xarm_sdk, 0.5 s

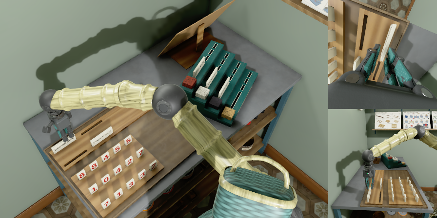R 860 239 102, 0 -1 -100, 98 21 0, 22. Base. Camera -47 294 1337, 52 -31 -80, -52 -85 0
arm.set_servo_cartesian([860.0, 238.7, 102.0, -179.9, 0.4, 102.0])
arm.set_gripper_position(168)
base.move(0.0, 0.0, 0.0)

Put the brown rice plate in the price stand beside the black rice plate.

arm.set_servo_cartesian([863.6, 259.7, 93.0, -180.2, -0.1, 101.6])
